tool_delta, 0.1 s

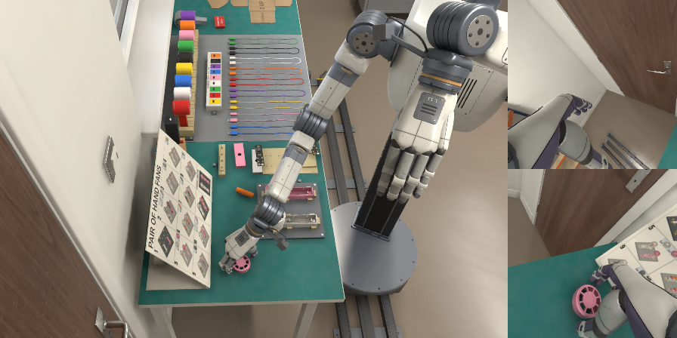R -9 1317 624, 0 100 0, -84 0 -54, 74, tips 15 3 124, 24 91 125, 6 91 125, -10 40 66, -21 39 59. L 242 584 453, 0 100 0, 41 0 91, 96, tips 15 12 123, 21 -106 124, 4 -106 125, -13 -107 122, -28 -104 102. Base. Camera 1342, 2 80 60, 100 -2 0

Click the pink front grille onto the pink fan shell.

R500500503500500500501t500500500i500500500m500500500r500500500l500500500 L500500500 B500500500
